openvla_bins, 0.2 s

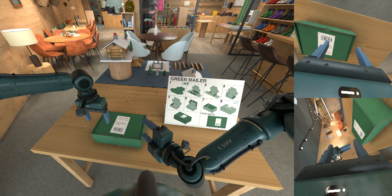R -7 121 448, -58 -34 74, -2 91 40, 63. L -228 99 529, 0 78 63, -99 -9 12, 84. Base. Head 0 39. Camera 588, 0 -78 -63

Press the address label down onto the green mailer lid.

128 128 128 128 127 128 208 87 116 125 128 128 128 209 128 128 128 128 128
